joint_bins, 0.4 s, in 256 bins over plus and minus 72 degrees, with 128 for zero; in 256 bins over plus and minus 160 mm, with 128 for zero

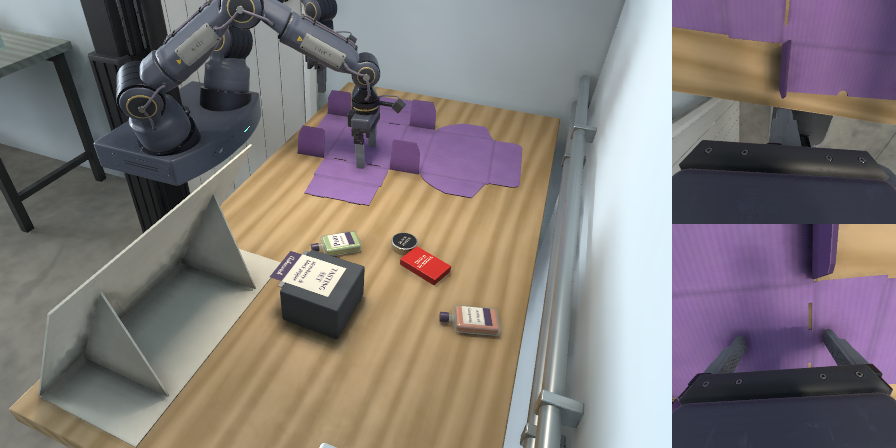R joints -34 63 -22 66 0 58 19, 573 12 785, 6 0 -100, 7 -100 0, 110. L joints -10 13 -3 120 -23 51 26, 364 201 857, 1 -2 -100, 6 -100 2, 0. Torso joints 407. Base. Camera 930 -1087 1459, -29 73 -62, 93 38 0

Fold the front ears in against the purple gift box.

128 129 128 128 128 127 128 254 129 136 127 124 125 125 129 0 128 128 128 128
